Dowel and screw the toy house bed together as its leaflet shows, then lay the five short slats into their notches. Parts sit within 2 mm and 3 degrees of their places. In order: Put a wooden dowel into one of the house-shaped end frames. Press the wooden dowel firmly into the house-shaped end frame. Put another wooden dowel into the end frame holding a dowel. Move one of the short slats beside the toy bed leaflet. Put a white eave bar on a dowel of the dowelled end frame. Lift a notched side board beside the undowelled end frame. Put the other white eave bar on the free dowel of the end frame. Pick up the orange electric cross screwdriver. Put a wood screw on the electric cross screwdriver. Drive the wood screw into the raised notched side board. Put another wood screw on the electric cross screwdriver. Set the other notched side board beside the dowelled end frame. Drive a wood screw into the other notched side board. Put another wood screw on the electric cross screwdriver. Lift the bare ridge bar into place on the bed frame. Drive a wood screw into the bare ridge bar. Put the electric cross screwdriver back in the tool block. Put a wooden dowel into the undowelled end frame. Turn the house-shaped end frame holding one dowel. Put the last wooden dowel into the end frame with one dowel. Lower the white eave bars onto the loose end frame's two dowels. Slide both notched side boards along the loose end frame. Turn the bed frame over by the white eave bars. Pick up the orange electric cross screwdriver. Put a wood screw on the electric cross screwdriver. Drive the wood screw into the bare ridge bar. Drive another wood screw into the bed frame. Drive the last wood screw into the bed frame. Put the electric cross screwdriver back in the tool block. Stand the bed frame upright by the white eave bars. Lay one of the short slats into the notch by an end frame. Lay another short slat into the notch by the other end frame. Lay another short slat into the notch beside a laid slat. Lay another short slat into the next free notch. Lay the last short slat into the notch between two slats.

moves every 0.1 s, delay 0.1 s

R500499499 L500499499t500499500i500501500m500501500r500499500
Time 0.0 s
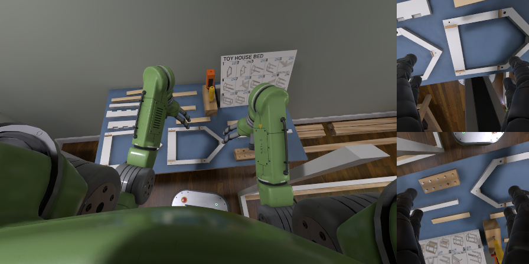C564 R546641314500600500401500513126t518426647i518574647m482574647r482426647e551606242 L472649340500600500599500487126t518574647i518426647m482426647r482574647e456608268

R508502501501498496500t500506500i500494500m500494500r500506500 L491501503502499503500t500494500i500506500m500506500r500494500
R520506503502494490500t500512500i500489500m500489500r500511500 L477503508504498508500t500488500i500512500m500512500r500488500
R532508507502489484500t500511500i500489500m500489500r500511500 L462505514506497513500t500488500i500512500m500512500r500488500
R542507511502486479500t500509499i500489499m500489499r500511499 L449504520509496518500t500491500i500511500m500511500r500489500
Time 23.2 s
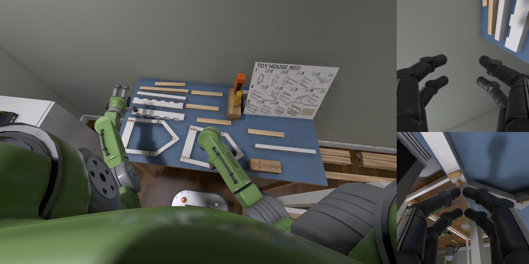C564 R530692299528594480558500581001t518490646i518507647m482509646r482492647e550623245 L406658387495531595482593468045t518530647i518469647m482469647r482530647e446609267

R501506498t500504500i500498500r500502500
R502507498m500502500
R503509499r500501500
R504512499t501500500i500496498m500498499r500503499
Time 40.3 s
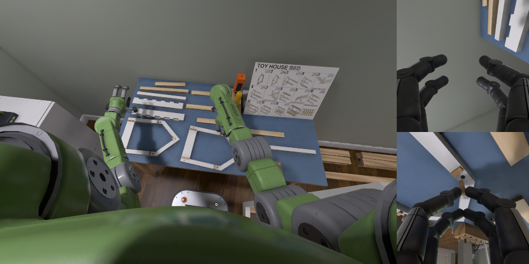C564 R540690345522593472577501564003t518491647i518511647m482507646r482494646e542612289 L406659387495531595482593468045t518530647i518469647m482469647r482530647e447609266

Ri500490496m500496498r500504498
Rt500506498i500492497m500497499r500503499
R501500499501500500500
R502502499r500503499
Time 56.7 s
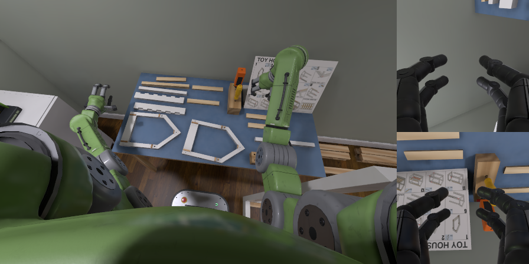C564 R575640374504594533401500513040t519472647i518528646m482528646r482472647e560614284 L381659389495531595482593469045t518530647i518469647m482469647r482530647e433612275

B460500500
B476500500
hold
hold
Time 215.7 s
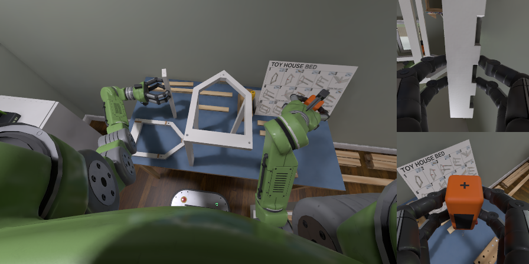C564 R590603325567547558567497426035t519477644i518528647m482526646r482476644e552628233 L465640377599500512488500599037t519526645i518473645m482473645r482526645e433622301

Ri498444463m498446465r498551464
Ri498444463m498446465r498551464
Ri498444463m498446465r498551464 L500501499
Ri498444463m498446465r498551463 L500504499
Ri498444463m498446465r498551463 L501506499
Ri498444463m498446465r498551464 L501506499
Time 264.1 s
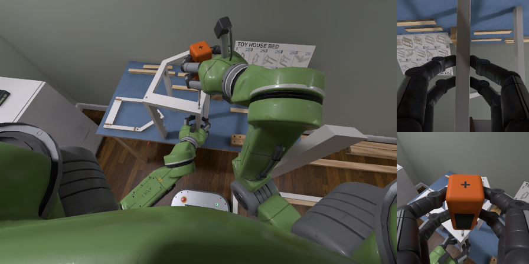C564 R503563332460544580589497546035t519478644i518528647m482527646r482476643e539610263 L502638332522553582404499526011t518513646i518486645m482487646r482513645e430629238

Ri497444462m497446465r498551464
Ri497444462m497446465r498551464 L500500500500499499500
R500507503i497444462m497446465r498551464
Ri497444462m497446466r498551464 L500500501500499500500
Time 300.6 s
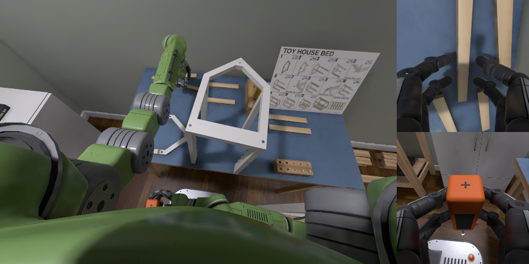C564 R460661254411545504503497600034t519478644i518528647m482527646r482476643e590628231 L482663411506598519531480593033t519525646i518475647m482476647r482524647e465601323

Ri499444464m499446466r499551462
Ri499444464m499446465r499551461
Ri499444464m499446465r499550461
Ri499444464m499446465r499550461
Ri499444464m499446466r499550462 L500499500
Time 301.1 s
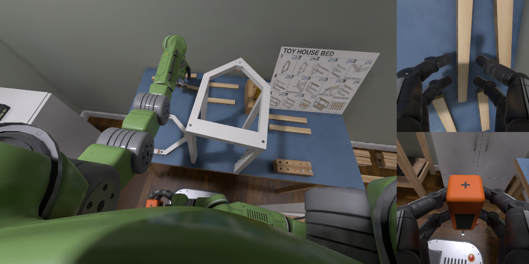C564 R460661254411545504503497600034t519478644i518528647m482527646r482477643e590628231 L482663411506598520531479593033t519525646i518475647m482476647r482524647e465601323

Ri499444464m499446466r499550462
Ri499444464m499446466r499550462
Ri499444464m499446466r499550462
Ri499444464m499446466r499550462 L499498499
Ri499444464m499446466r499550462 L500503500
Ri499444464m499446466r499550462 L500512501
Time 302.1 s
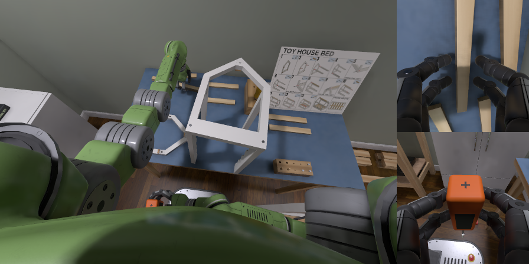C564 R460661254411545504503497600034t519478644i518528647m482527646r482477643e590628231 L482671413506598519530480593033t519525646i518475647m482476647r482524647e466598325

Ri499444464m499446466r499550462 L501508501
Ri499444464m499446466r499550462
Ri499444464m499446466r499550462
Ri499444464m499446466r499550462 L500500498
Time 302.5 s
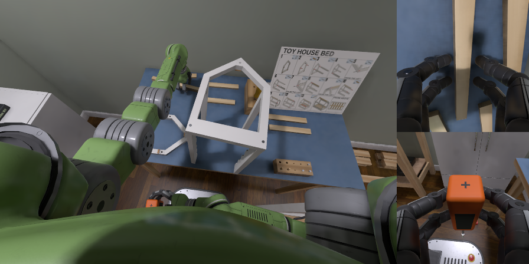C564 R460661254411545504503497600034t519478644i518528647m482527646r482477643e590628231 L482673414506598520531479593033t519525646i518475647m482476647r482524647e466597326

Ri499444464m499446466r499550462 Lt500495500i500506500m500506500r500494500
Ri499444464m499446466r499550462 Lt500489500i500512500m500511500r500488500
Ri499444464m499446466r499550462 Lt500488500i500513500m500512500r500487500
Ri499444464m499446466r499550462 Lt500496499i500507498m500506498r500493498
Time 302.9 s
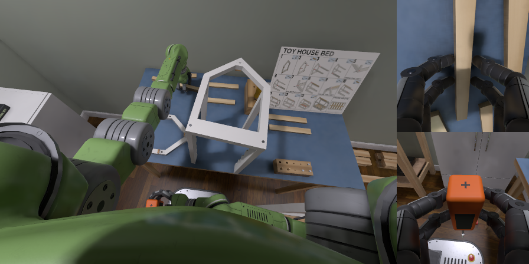C564 R460661254411545504503497600034t519478644i518528647m482527646r482477643e590628231 L483674414506598520531479593020t519517647i518482648m482482647r482517648e466598326

Ri499444464m499446466r499550462 Lt500484492i500526487m500525488r500475487
Ri499444464m499446465r499550461 Lt500470482i500544469m500544470r500457470
Ri499444464m499446465r499550461 Lt500462473i500552455m500551457r500449456
Ri499444464m499446466r499550462 Lt500463475r500450459
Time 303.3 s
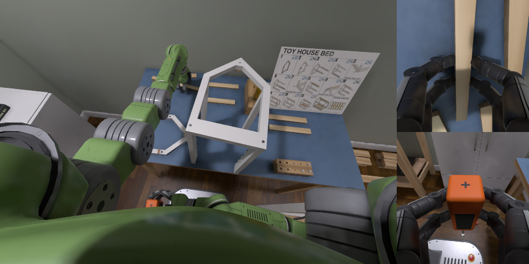C564 R460661254411545504503497600034t519478644i518528647m482527646r482477643e590628231 L483674414506598520530479593015t519515645i518484646m482484646r482515645e466598326

Ri499444464m499446466r499550462 Lt500464476i500551457m500551458
Ri499444464m499446466r499550462 Lt500465477r500451461
Ri499444464m499446465r499550461
Ri499444464m499446465r499550461
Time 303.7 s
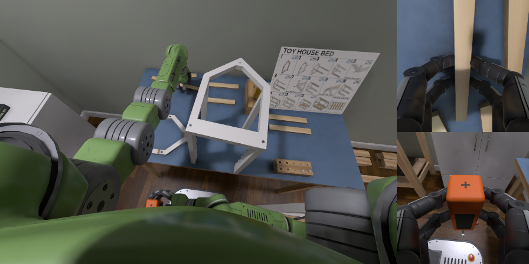C564 R460661254411545504503497600034t519478644i518528647m482527646r482477643e590628231 L483674414506598520531479593015t519514645i518484646m482484646r482514645e466598326

Ri499444464m499446466r499550461
Ri499444464m499446466r499550461 L499491499
Ri499444464m499446466r499550462 L499477499
Ri499444464m499446466r499550462 L499462499497499495500
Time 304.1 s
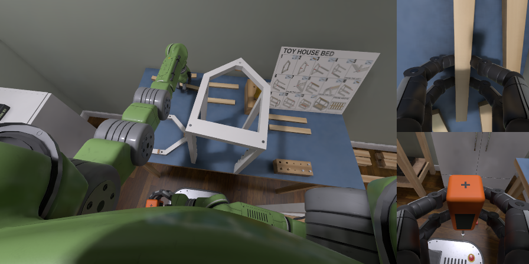C564 R460661254411545504503497600034t519478644i518528647m482527646r482477643e590628231 L482670414506598520530479593015t519514645i518484646m482484646r482514645e466598325

Ri499444464m499446466r499550462 L500452498492499485500
Ri499444464m499446466r499550461 L501445497489499479500
Ri499444464m499446466r499550461 L503442495488498477500
Ri499444464m499446466r499550461 L507441493487498477500
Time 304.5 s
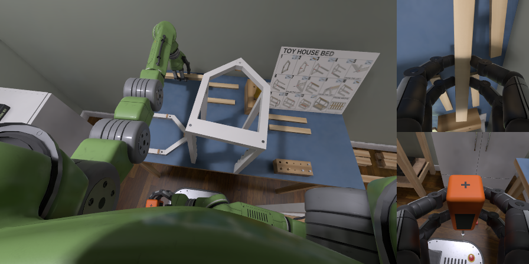C564 R460661254411545504503497600034t519478644i518528647m482527646r482477643e590628231 L484651413528596509524484596015t519514645i518484646m482484646r482514645e461591329

Ri499444464m499446466r499550461 L511442490487499477500i500552456r500452462
Ri499444464m499446466r499550461 L516443486487499477500e487465511
Ri499444464m499446466r499550461 L521447483487499477500e490478507
Ri499444464m499446466r499550461 L525452479486498476500e493490503
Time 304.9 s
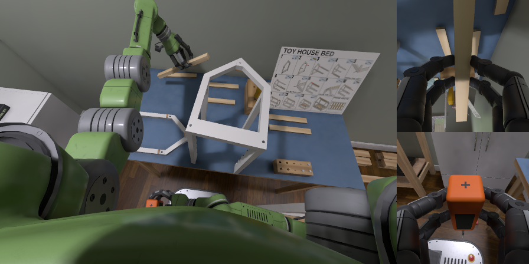C564 R460661254411545504503497600034t519478644i518528647m482527646r482477643e590628231 L490627408558582494518494598015t519514645i518484646m482484646r482514645e454575334

Ri499444464m499446466r499550461e500498499 L530457475486498475500e496500497
Ri499444464m499446466r499550461 L536465472486499474500e501513492
Ri499444464m499446466r499550461e500502499 L541475469486499474500e505523486
Ri499444464m499446466r499550461 L545486466486499474500
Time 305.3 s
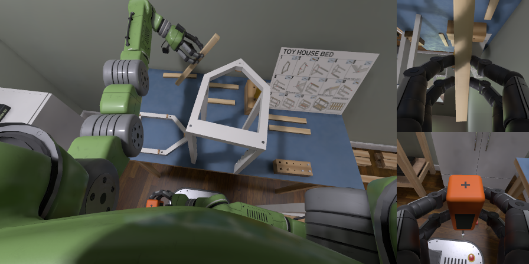C564 R460661254411545504503497600034t519478644i518528647m482527646r482477643e590628231 L507609396585550482515509598015t519514645i518484646m482484646r482514645e454580330

Ri499444464m499446466r499550461 L547499464486499476500
Ri499444464m499446466r499550461 L545511466488499478500
Ri499444464m499446466r499550461 L542522469490499481500
Ri499444464m499446466r499550461 L537528473492499484500
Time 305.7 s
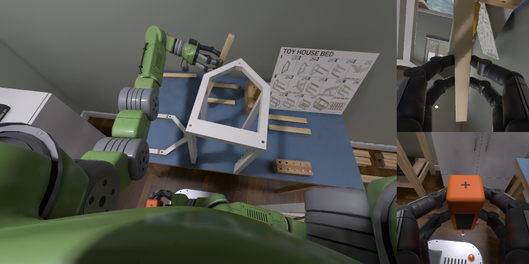C564 R460661254411545504503497600034t519478644i518528647m482527646r482477643e590628231 L526612383596518478518521596015t519514645i518484646m482484646r482514645e459597319

Ri499444464m499446466r499550461 L529530478493500488500
Ri499444464m499446466r499550461 L521528483495500491500
Ri499444464m499446466r499550461 L516524487497499494500
Ri499444464m499446466r499550461 L510517491498499497500
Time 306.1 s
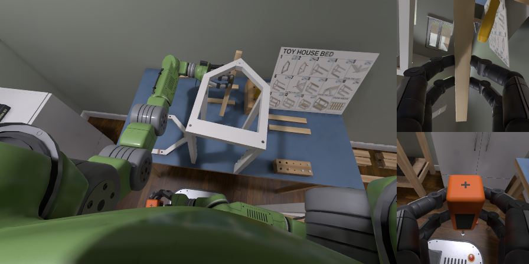C564 R460661254411545504503497600034t519478644i518528647m482527646r482477643e589628231 L537624375598503478521525594015t519514645i518484646m482484646r482514645e463606314

Ri499444464m499446466r499550461 L504507496499500498500t499466477i500552455m500551457r500452463
Ri499444464m499446466r499550461 L500500499
Ri499444464m499446466r499550461
Ri499444464m499446466r499550461
Ri499444464m499446466r499550461 L499500494500499501500
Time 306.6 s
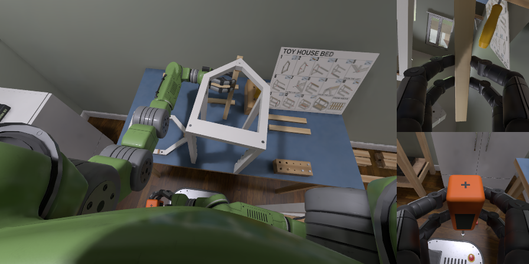C564 R460661254411545504503497600034t519478644i518528647m482527646r482477643e590628231 L538626374598501478521526594015t518515644i518484646m482484646r482514645e464607314

Ri499444464m499446466r499550461 L498501487501496502500
Ri499444464m499446466r499550461 L496501481501496502500
Ri499444464m499446466r499550461 L495499479
Ri499444464m499446466r499550461 L495499480
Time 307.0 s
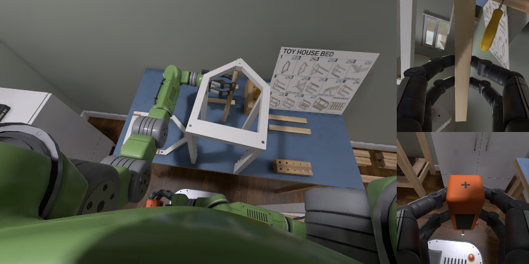C564 R460661254411545504503497600034t519478644i518528647m482527646r482477643e590628231 L537627370598503482517526595015t518515644i518484646m482484646r482514645e462612306

Ri499444464m499446466r499550461e500501499 L495500481e497505483
Ri499444464m499446466r499550461 L497499486502500499500
Ri499444464m499446466r499550461 L499498493505500498500
Ri499444464m499446466r499550461 L500497500506501498500
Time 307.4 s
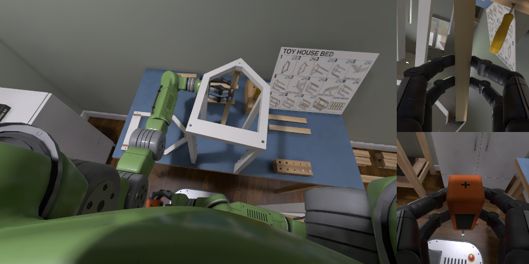C564 R460661254411545504503497600034t519478644i518528647m482527646r482477643e590628231 L535627363598503483516525596015t518515644i518484646m482484646r482514645e461615298

Ri499444464m499446466r499550461 L501497504507501498500
Ri499444464m499446466r499550461 L502497506508501498500
Ri499444464m499446466r499550461 L502497506509500497500
Ri499444464m499446466r499550461 L501497506508500498500t501466478m500551456r500452464
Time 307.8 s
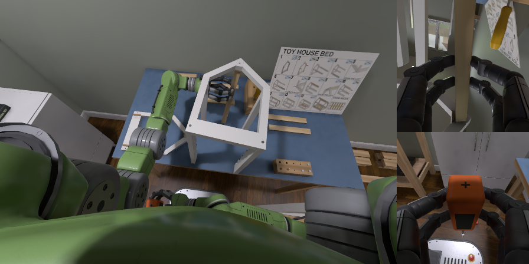C564 R460661254411545504503497600034t519478644i518528647m482527646r482477643e590628231 L536626364598502482518514597015t518515644i518484646m482484646r482514645e461615300

Ri499444464m499446466r499550461 L501498505507500498500
Ri499444464m499446466r499550461 L501498504506500498500
Ri499444464m499446466r499550461 L501499503504500499500
Ri499444464m499446466r499550461 L500500502503500500500
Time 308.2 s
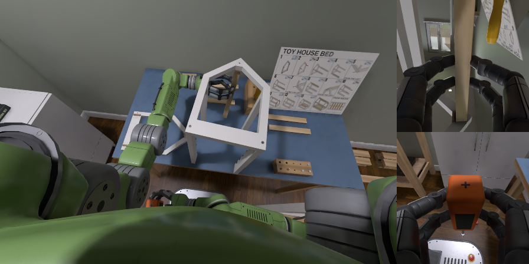C564 R460661254411545504503497600034t519478644i518528647m482527646r482477643e590628231 L536626367598501482518502598015t519515644i518484646m482484646r482515645e462614303

Ri499444464m499446466r499550461 L500501500
Ri499444464m499446466r499550461 L500502499
Ri499444464m499446466r499550461
Ri499444464m499446466r499550461
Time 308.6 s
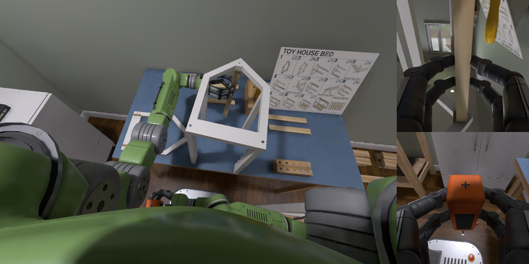C564 R460661254411545504503497600034t519478644i518528647m482527646r482477643e590628231 L536626368598501482518500598015t519514644i518484646m482484645r482515645e462614304

Ri499444464m499446466r499550461
Ri499444464m499446466r499550461
R500498499i499444464m499446466r499550461 Lt499466478i500552454r500452465
R500495499i499444464m499446466r499550461e500497500
R500491499i499444464m499446466r499550461e500491500 L499501499e500493500
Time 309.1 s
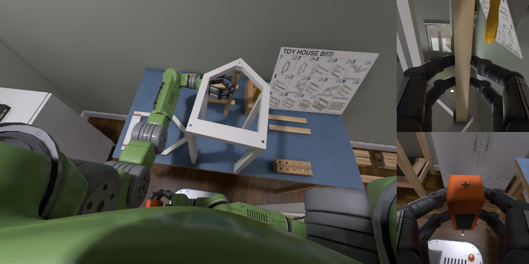C564 R460661254411545504503497600034t519478644i518528647m482527646r482477643e590628231 L536626368598501482518500598015t519515644i518484646m482484645r482515645e462614304

R500488499i499444464m499446466r499550461e500487499 Le500489501
R500485499i499444464m499446466r499550461e500484499 L500501499e500487502
R500482499i499444464m499446466r499550461e500482499 Le501485503
R500481499i499444464m499446466r499550461e500481500 Le501482503
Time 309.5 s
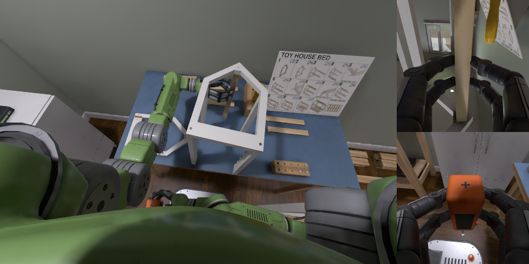C564 R460661254411545504503497600034t519478644i518528647m482527646r482477643e590629231 L536632368598501482518500598015t518515644i518484646m482484645r482515645e462615305

R500481499i499444464m499446466r499550461e500480500 Le501481504
R500480500i499444464m499446466r499550461e500480499 Le501482504
R500480500i499444464m499446466r499550461e500482499 Le501482505
R500482499i499444464m499446466r499550461e500484500 Le501483505
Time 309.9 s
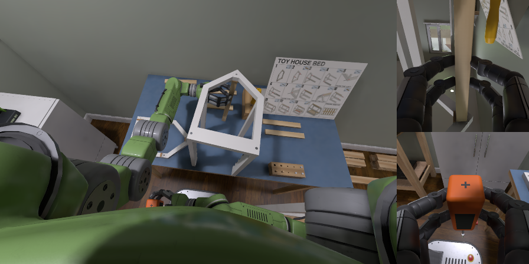C564 R460661254411545504503497600034t519478644i518528647m482527646r482477643e590628231 L536641368598501482518500598015t518515644i518484646m482484645r482515645e463615308

R500485499i499444464m499446466r499550461e500486500 L500500499e501486504
R500489499i499444464m499446466r499550461e500489500 Le500489503
R500493499i499444464m499446466r499550461e500493500
Ri499444464m499446466r499550461
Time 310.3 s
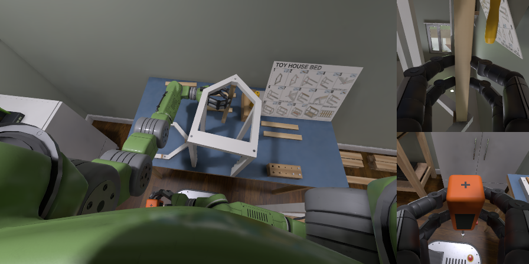C564 R460661254411545504503497600034t519478644i518528647m482527646r482477643e590628231 L536645368598501482518500598015t518515644i518484646m482484645r482515645e463615309

Ri499444464m499446466r499550461
Ri499444464m499446466r499550461
Ri499444464m499446466r499550461
Ri499444464m499446466r499550461
R502496500i499444464m499446466r499550461
R510485504498500498500i499444464m499446466r499550461
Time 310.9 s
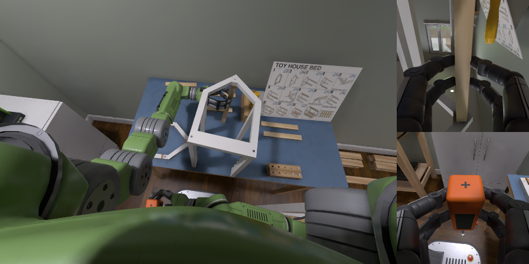C564 R460661254411545504503497600034t519478644i518528647m482527646r482477643e590628231 L536646368598501482518500598015t518515644i518484646m482484645r482515645e463614309

R520473508497499497500i499444464m499446466r499550461
R528461512496499496500i499444464m499446466r499550461 Lt500466479i500552453m500551456r500452466
R533453514495499495500i499444464m499446466r499550461
R535449515494499495500i499444464m499446466r499550461
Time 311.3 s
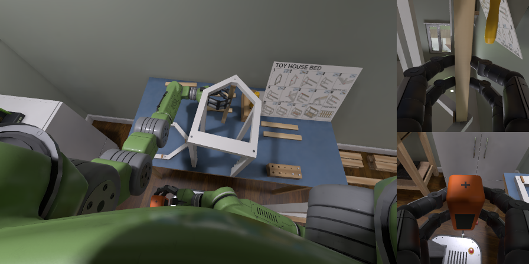C564 R468651257413549502503501600034t519478644i518528647m482527646r482477643e591624222 L536646368598501482518500598015t518515644i518484646m482484645r482515645e463614309

R534449516494498495500i499444464m499446466r499550461
R532449519494499495500i499444464m499446466r499550461 L499500499
R530448522494500495500i499444464m499446466r499550461
R526448525493501496500i499444464m499446466r499550461e445503527
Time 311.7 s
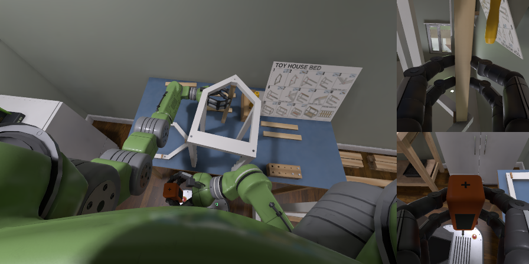C564 R483629265417555496502510599034t519478644i518528647m482527646r482477643e574621207 L536646368598501482518500598015t518515645i518484646m482484645r482515645e463614310

R522448529493502497500i499444464m499445466r499550461
R517449535494504498500i499443464m499445466r499550461
R511450537494506499500i499443464m499445466r499550461
R505450539494508501500i499443464m499445465r499550461e487481555 Le500501500
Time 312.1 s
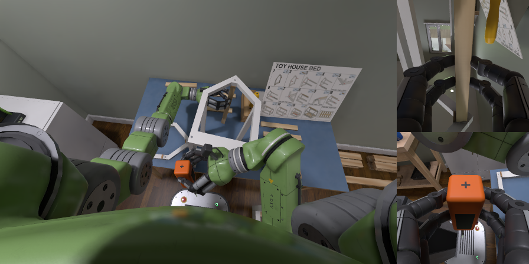C564 R493608277419558493506520598034t519478644i518529647m482527646r482477643e556618221 L536647368598501482518500598015t518515645i518484646m482484645r482515645e463614310

R501451540494509502500i499443463m499445465r499550461e490490562 Le500502500
R501449538496510504500i499443463m499445465r499550461e493489560 Le500502500
R505447534499510506500i499443463m499445465r499550461e496487552
R513445525503509508500i499443463m499445465r499550461e501490549
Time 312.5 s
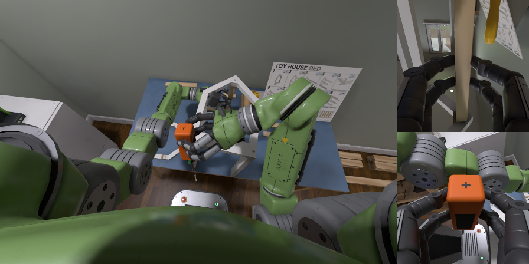C564 R494584296416554499518529594035t519478644i518529647m482527646r482477643e551609250 L536647368598501482518500598015t518515645i518484646m482484645r482515645e463615309

R520444516506508509500i499443463m499445465r499550461e507490545
R527444509509508510500i499443463m499445465r499550461e515491539 Le500500500
R532448507511509511500i499443463m499445465r499550461e522491533
R535458515508513510500i499443463m499445465r499550461e526494526 Le500497501
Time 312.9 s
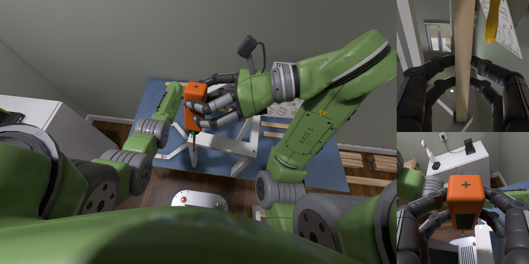C564 R502562303411544512525524594035t519478644i518529647m482527646r482477643e554605264 L536646368598501482518500598015t518515645i518484646m482484645r482515645e463615309

R536469526504517508500i499443463m499445465r499550461e525494517
R536482539498517506500i499443463m499445465r499550461e520494513
R535492548494512505500i499443463m499445465r499550461e515489511 Le500499502
R535495553492502503500i499443463m499445465r499550461
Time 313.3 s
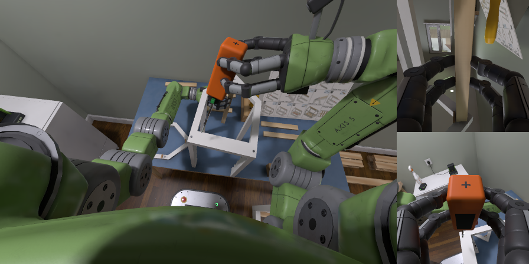C564 R517548314412533534542522588034t519478644i518529647m482527646r482477643e564601273 L536646368598501482518500598015t518515645i518484646m482484645r482515645e463614309

R533496554492496500500i499443463m499445465r499550461
R528500556498498496500i499443463m499445465r499550461
R521506556505504491500i499443463m499445465r499550461
R514511552510510488500i499443463m499445465r499550461
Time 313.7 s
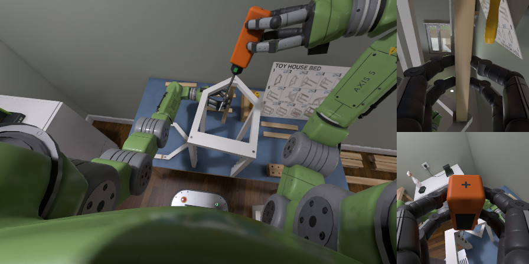C564 R533548340412537531542528586034t519478644i518529647m482527646r482477643e571589286 L536646368598501482518500598015t518515645i518484646m482484645r482515645e463615309

R508513546513514487500i499443463m499445465r499550462
R505512539513514488500i499443463m499445465r499550462
R504511532511513490500i499443463m499445465r499550462
R503513523508509493500i499443463m499445465r499550462
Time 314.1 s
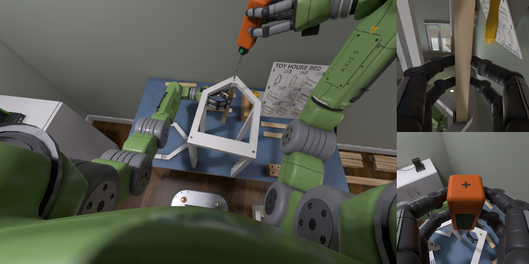C564 R537552358425544549558508581034t519478644i518529647m482527646r482477643e570591290 L536646367598501482518500598015t518515645i518484646m482484645r482515645e463615308

R502514514505506495500i499443463m499445465r499550462 Li500552452m500551455r500452467
R501509506i499443463m499445465r499550462
Ri499443463m499445465r499550462
Ri499443463m499445465r499550462
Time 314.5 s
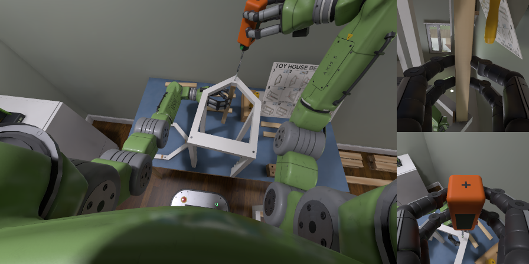C564 R538557366434546559565497576034t519478644i518529647m482527646r482477643e568595291 L536646367598501482518500598015t518515645i518484646m482484645r482515645e463615308

Ri499443463m499445465r499550462
Ri499443463m498445465r499550462
Ri499443463m498445465r499550462
R499500499i499443463m498445465r499550462
Ri499443463m498445465r499550462
Ri499443463m498445465r499550462
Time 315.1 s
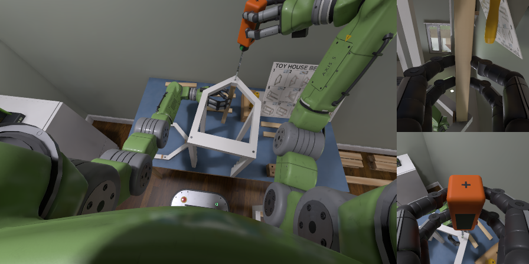C564 R538558366434546559565497576034t519478644i518529647m482527646r482477643e567595291 L536646367598501482518500598015t518515645i518484646m482484645r482515645e463615309

Ri498443463m498445465r499550462
Ri498443463m498445465r499550462
Ri498443463m498445465r499550462
Ri498443463m498445465r499550462 L499500498500499500500
Ri498443463m498445465r499550462 L499500497501498500500
Ri498443463m498445465r499550462
Ri498443463m498445465r499550462
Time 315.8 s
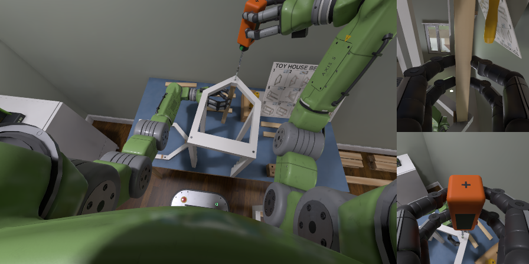C564 R538558366434546559565497576034t519478644i518529647m482527646r482477643e567595291 L536646367599501484516499599015t518515645i518484646m482485645r482515645e462616307

Ri498443463m498445465r499550462
Ri498443463m498445465r499550462
Ri498443463m498445465r499550462
Ri498443463m498445465r499550462
R500499497501500500500i498443463m498445465r499550462
R501501497502500501500i498443463m498445465r499550462e502506500
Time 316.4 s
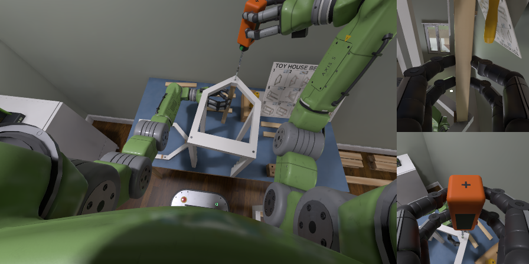C564 R538558366434545560565497576034t519478644i518529647m482527646r482477643e567595291 L536646367599501484516499599015t518515645i518484646m482485645r482515645e462616307

R501505498i498443463m498445465r499550462e501508500
R500507499500500500500i498443463m498445465r499550462e500507500 Le500497502
R499507499i498443463m498445465r499550462
R499507499i498443463m498445465r499550462
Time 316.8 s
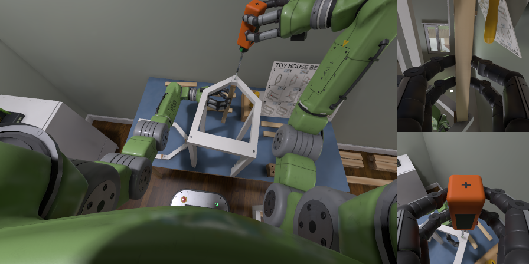C564 R538560366434544560566496575034t519478644i518529647m482527646r482477643e568598291 L536646367599501484516499599015t518515645i518484646m482485645r482515645e462616306

R499507498i498443463m498445465r499550462
R500506498i498443463m498445465r499550462
R500506499i498443463m498445465r499550462
R500506500i498443463m498445465r499550462 L500500499
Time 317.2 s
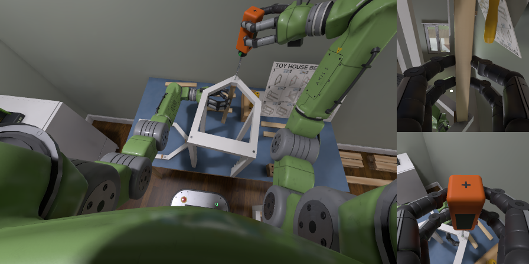C564 R538563366433544560566496575034t519478644i518529647m482527646r482477643e567601289 L536646367599501484516499599015t518515645i518484646m482485645r482515645e462616307

R500506501i498443463m498445465r499550462
R501508502i498443463m498445465r499550462 L500500500
R501509503i498443463m498445465r499550462 L500500501500499500500
R501510503i498443463m498445465r499550463
